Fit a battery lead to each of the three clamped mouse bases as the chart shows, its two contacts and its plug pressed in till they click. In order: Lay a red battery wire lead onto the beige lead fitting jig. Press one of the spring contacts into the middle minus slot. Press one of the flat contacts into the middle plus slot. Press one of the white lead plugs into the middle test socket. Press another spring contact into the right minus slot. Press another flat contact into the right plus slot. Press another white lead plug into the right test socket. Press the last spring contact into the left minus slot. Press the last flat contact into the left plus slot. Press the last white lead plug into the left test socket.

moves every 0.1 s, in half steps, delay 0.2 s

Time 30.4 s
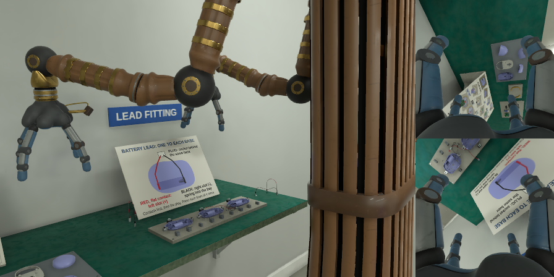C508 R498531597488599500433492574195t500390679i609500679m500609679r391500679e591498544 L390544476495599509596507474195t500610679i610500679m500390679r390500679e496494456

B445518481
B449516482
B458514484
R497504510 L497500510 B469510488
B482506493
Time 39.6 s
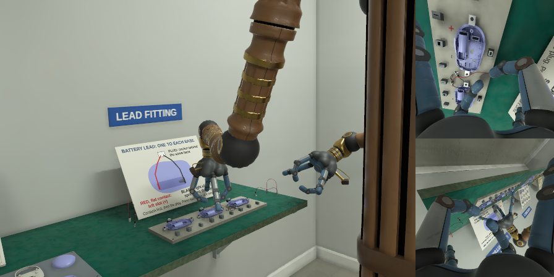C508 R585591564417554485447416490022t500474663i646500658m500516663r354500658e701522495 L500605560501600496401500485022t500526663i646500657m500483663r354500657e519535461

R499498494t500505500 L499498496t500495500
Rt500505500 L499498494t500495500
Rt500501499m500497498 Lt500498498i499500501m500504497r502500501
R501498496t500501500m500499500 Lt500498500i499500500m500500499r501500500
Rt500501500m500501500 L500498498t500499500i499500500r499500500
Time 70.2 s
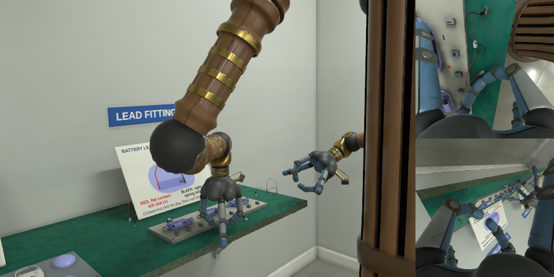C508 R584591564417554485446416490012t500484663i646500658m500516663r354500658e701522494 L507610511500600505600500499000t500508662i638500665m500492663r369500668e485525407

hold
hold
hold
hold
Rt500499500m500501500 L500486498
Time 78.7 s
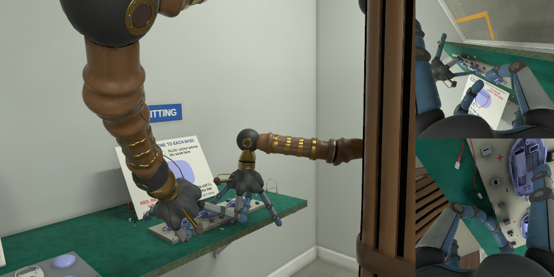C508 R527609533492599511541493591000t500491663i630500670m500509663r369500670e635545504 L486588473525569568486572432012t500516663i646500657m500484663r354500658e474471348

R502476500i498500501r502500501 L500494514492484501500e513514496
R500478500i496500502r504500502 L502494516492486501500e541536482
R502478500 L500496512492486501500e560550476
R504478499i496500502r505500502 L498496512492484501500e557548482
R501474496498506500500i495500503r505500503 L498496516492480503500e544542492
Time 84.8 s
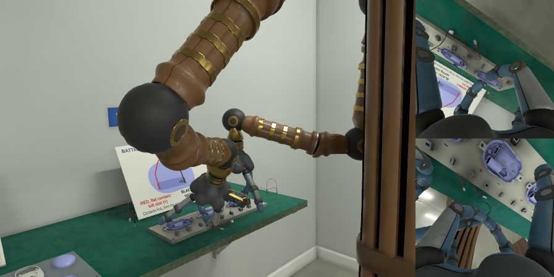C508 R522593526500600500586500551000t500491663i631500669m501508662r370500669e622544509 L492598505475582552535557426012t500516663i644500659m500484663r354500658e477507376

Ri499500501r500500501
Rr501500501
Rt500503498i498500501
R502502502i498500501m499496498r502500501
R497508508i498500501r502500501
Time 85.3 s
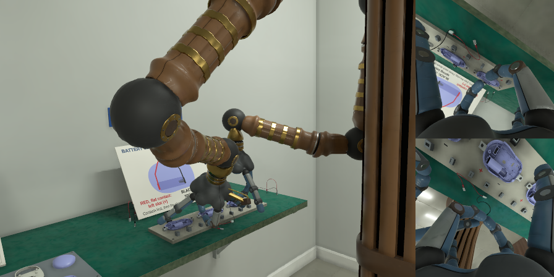C508 R522593526500600500586500551000t500491663i630500669m501508662r370500669e622544509 L492598506476582552535557426012t500516663i644500660m500484663r354500658e477507376

R490516513i498500501m499496497r502500501
R487524518t500503497r502500501
R485526518i498500501r502500501
R488520514i498500501m499496497r502500501
R494512511i497500502r503500502
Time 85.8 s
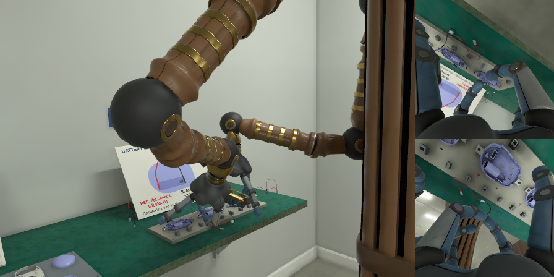C508 R519598530501600500586500551000t500491663i627500671m501508663r373500671e619543511 L492598506476582552535557426012t500516663i644500660m500484663r354500658e477507376

Rt500504497i496500502r504500502
Ri496500502r504500502
hold
hold
hold
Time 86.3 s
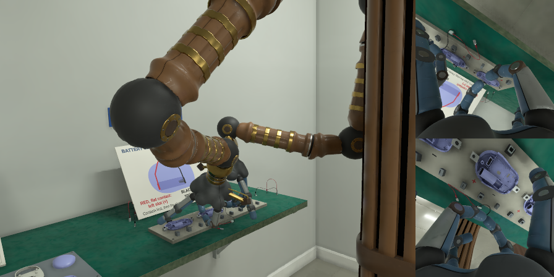C508 R517600531500600500586500551000t500491663i623500673m501508662r377500673e619543511 L492598506476582552535557426012t500516663i644500660m500484663r354500658e477507376

R502496500 L499494504
R502490498 L497490506
R502484498 L495484509
R502478500 L490480513
R502476500 L488478514
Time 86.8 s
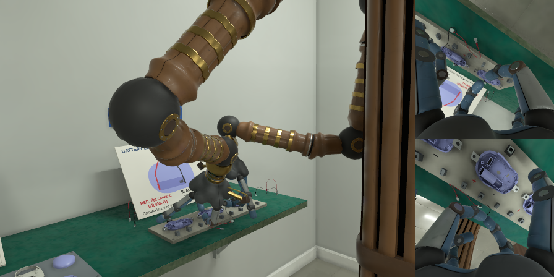C508 R517598531500600500586500551000t500491663i622500674m501508662r378500674e618543511 L491596507475582552535558426012t500516663i644500660m500484663r354500658e476506377

R502478500 L488476514
R502482498 L492482511
R502488498 L497488508
R502494500 L502494502
L502496500
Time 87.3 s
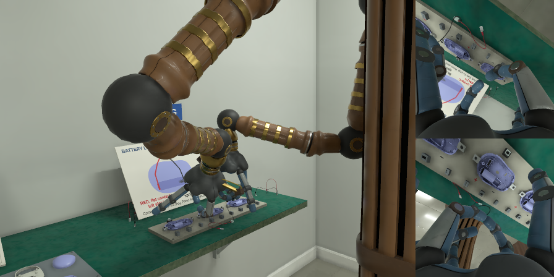C508 R517593531500600500586500551000t500491663i622500674m501508662r378500674e618543511 L488591510476582552535557426012t500516663i644500660m500484663r354500658e473505379

R504498501
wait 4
R504498499
hold
hold
hold
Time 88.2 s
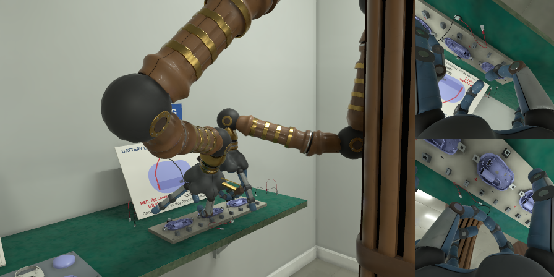C508 R517593531500600500586500551000t500491663i622500674m501508662r378500674e618543511 L488591510476582552535557426012t500516663i644500660m500484663r354500658e473504379

L501500504
L501500508
L498502514
L495504518
L498508512
L502512502
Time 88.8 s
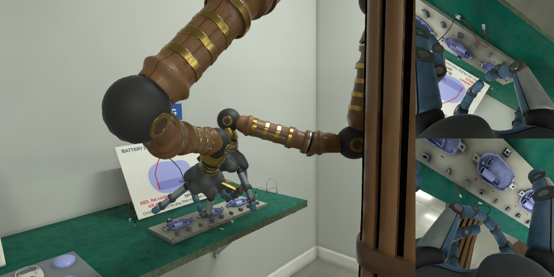C508 R517593531500600500586500551000t500491663i622500674m501508662r378500674e618543511 L487591513476582552535557426012t500516663i644500660m500484663r354500658e472506382

L502514498
L502514500i502500498
L499514504i502500498
L499514506i502500498
L497514506i503500498
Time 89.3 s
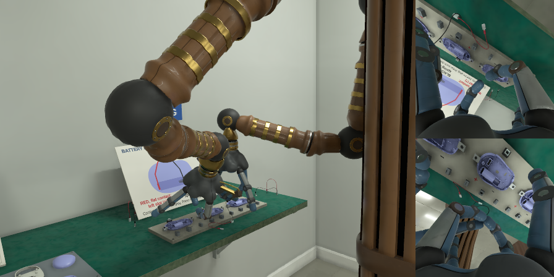C508 R517593531500600500586500551000t500492663i622500674m501508663r378500674e618543511 L487595514476582552535557426012t500516663i645500659m500484663r354500658e473507383

L497512508i503500497
Rt500503498i499500501m498493495r501500501 L497510510i503500497
L497506510i498500501
L499504508i496500503
Rt500502499m496492493 L499502506
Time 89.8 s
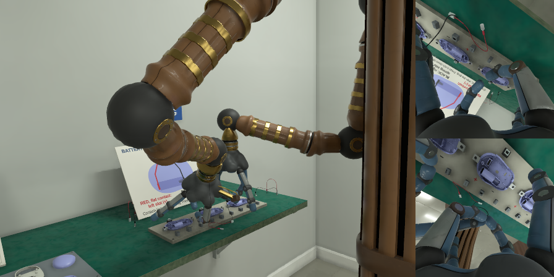C508 R517593531500600500586500551000t500492663i622500674m503510665r378500674e618543511 L485599516477582553535557426012t500516663i651500653m500484663r354500658e473508385

hold
Rt500501499m494491492 Li496499503
hold
Li496498504
R504498499500502500500 Li495498504
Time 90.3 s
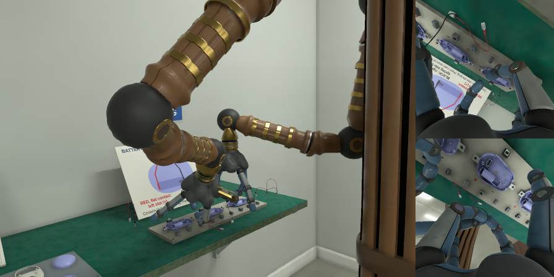C508 R517593531500600500586500551000t500493663i621500674m504510665r379500674e618543511 L485599517478582553534558426012t500516663i648501655m500484663r354500658e473508385

Li495497505
hold
Rt500503498m496493495
L502498500i494497506
L505498497i493497506
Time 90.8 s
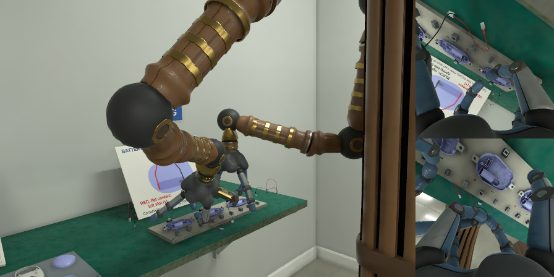C508 R517593532500600500586500550000t500492663i621500674m504510665r379500674e618543511 L485599516477582553534558426012t500516663i648501655m500484663r354500658e473508385

L507496491i493497506
R502498498 L508494485
R500502502 L511492481
R495508509 L513488482i497499502
R487512518m500495496 L509482483i503501498
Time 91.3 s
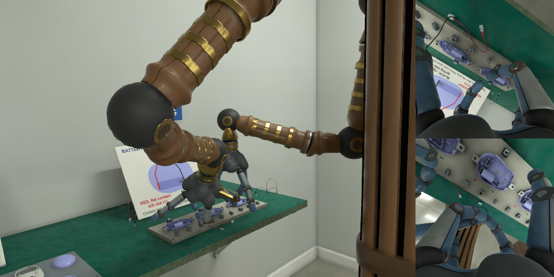C508 R517593531500600500586500550000t500492663i621500674m501509664r379500674e618543512 L486598514476582552534558426012t500516663i642498661m500484663r354500658e474507382

R483514522t500503498i504500498m501497498r496500498 L506478485i505502496
R485514518i506500497r494500497 L505482491
R492510513i507500496r493500496 L503488494
R497504508i506500496r494500496 Li503501497
hold
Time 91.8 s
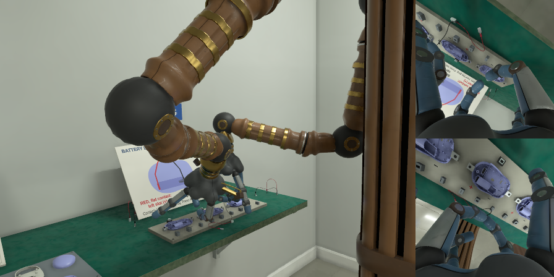C508 R513597536501600500586500550000t500492663i625500672m501508663r375500672e614542514 L487594510476582552535557426012t500516663i644500660m500484663r354500658e474505379

hold
hold
L497502506
L492506515
L488510525
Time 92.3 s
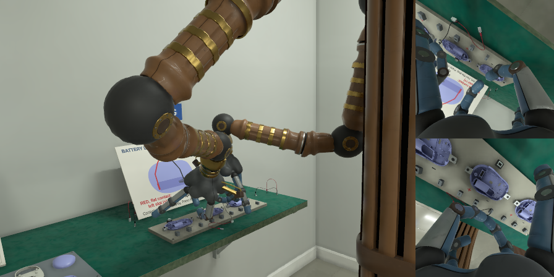C508 R513598536500600500586500550000t500492663i630500669m501508663r370500669e614542514 L487594510476582552535557426012t500516663i644500660m500484663r354500658e474505379

R502498500 L484510528
L486508524
L491506519
L497502510
hold
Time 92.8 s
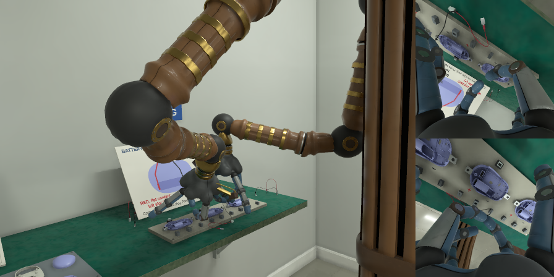C508 R513598537500600500586500550000t500492663i630500669m501508663r370500669e613542514 L483597516476582552535557426012t500516663i644500660m500484663r354500658e472508385

hold
hold
hold
L500502502
L497504504
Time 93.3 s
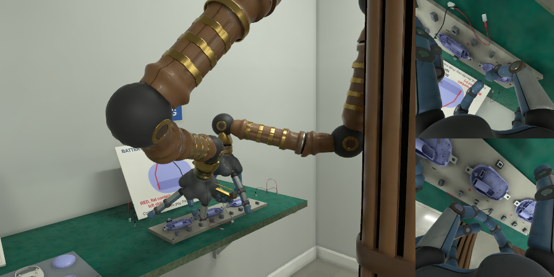C508 R513597536500600500586500550000t500492663i630500669m501508663r370500669e614542514 L483597517476582552535557426012t500516663i644500660m500484663r354500658e472508385

L497506506
L497508508
L497510508
L499512506
L499512504i502500498
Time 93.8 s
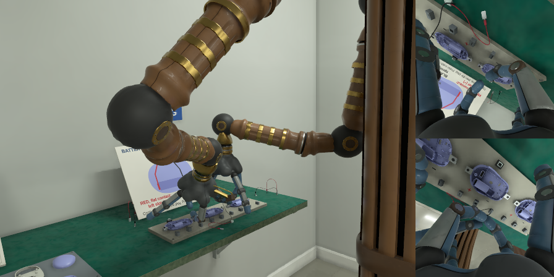C508 R513597536500600500586500550000t500492663i630500669m501508663r370500669e614542514 L481599519476582552535557426012t500516663i644500660m500484663r354500658e472509387

L499510504
Ri501500499m499496497r499500499 L501510504i503499498
L499510506i504499496
L499508508i502500498
Ri501500500r499500500 L499504508
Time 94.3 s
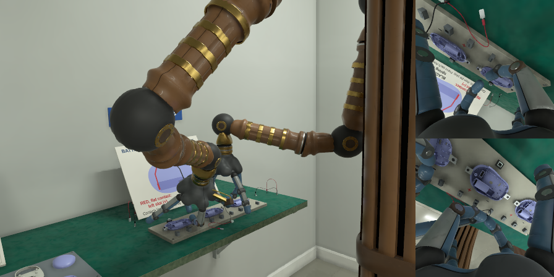C508 R513597536500600500586500550000t500492663i631500669m501508664r369500669e614542514 L480603520476582552535557426012t500516663i645500658m500484663r354500658e473510389

L499502506
hold
hold
Li499499501
L502500500
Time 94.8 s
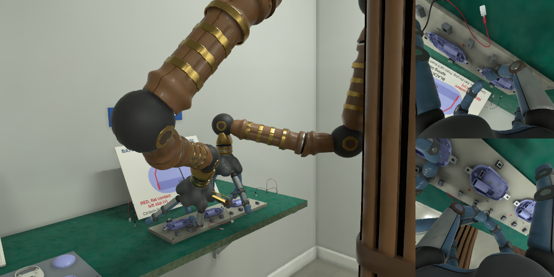C508 R513598537500600500586500550000t500492663i632500668m501508663r368500668e614542514 L480604522476582552535557426012t500516663i647501657m500484663r354500658e473510390

hold
hold
L502498500i498499501
hold
L505498495i498499501
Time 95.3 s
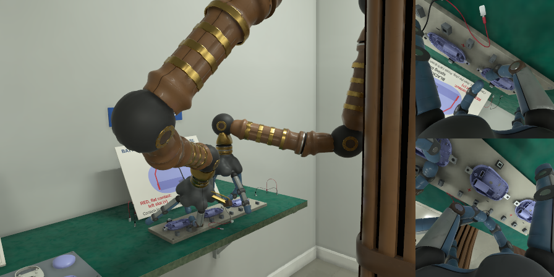C508 R513598537500600500586500550000t500492663i632500669m501508663r368500669e613542514 L480604522476582552535557426012t500516663i646500657m500484663r354500658e473510390

L506498487
L499494467i500500501
R502498500500496500500 L487484450i501500500
R502498500500484500500 L476464444i501500500
R500498502500470500500 L474450446500502500500e469436453
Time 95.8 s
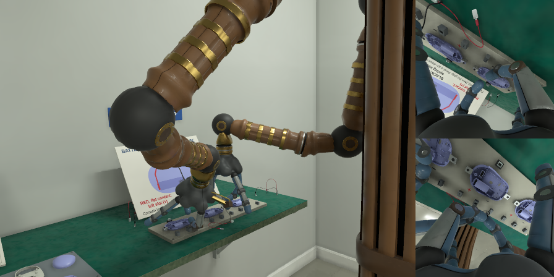C508 R513597537500600500586500552000t500492663i632500669m500508663r368500669e613542514 L478602515475582552535558426012t500516663i646500657m500484663r354500658e473507384

R497500506500444500500 L487444452502512498500e460422454
R495500509498422500500 L503450452507522497500e463414450
R495498509498412500500i499500501r501500500 L515470442513534496500e470406443
R497498508498414502500t500503498i498500501m500495497r503500501 L518488434515540496500e480410442
R497498504500440502500i496500502m500495496r504500502 L514496445512530498500
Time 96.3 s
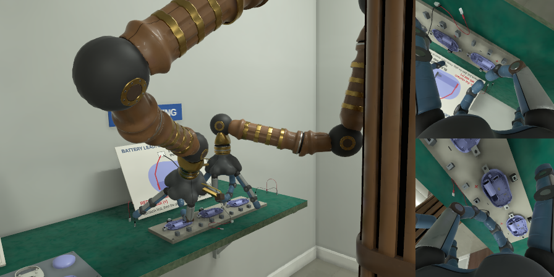C508 R511598538501600499543500590000t500492663i632500669m500508663r369500669e611542516 L476590500485579559524561424012t500516663i646500658m500484663r354500658e465486369

R499498504500468500500t500503497i496500502m500494496r505500503 L509498465510520497500
R501498504500478500500i494500503r505500503 L508502475508514499500e509484477
R501498504500480500500i494500503r505500503 L507502479506512499500e527500470
R502498502500480500500t500504497i495500503r504500503 L509500479506512499500e531504466
R500498502500478500500 L507498479506512501500e529504470
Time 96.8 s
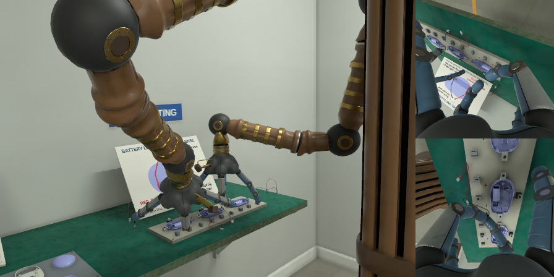C508 R510597539501600499506501600000t500492663i625500672m500508663r375500672e611541517 L479590490499574568510567427012t500516663i646500658m500484663r354500658e468478358

R500498500500478500500 L507500477506512501500e526502474
R500498500500480500500 L507498479508512499500e524500477
R502500502498480500500 L507498481508512499500e521500481
R502500502498482500500 L507500483506510501500e516500484
R502498502500484502500 L504500484506508501500e514500488
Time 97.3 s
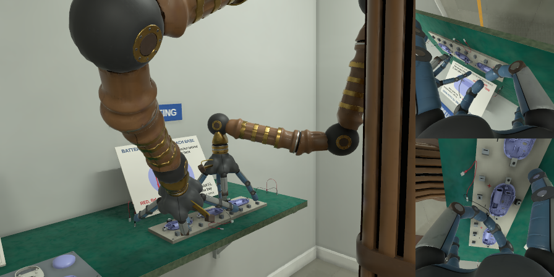C508 R510597540502600499485501599000t500492663i622500674m500508663r378500674e610541517 L481590484507569572502572431012t500516663i646500658m500484663r354500658e477479350

R502498502500484502500 L506498485506508501500e514500488
R502498502500484500500 L507498483506508501500e512498490
R502498500500486500500 L506500485506508501500e509498491
R502500500500486500500 L504500484506508503500e507498493
R500500502500484500500t500503497m501495496 L506498485504508501500e509498491
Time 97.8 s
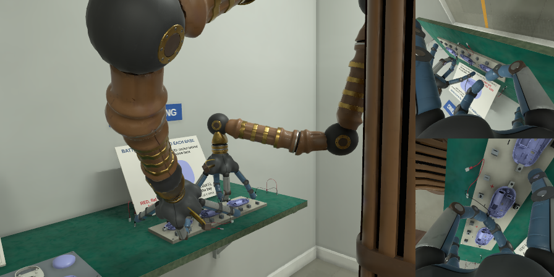C508 R509597540501600499470502595000t500492663i622500674m500508663r378500674e609541518 L481590480512565575497576435012t500516663i646500658m500484663r354500658e482480345

R500498502500484500500t500503498i502500499m501496497r498500499 L508498487506508501500e518504488
R502498502500484500500i503500498m501495497r497500498 L508498487508508501500e520508491
R502498500500484500500t500504497i502500499m501495496r498500499 L508498485506508501500e517508492
R502498500498484500500i499500500r501500500 L506496485506508501500e515506492
R499498504498462502500i498500501 L507498481510510501500e518506490
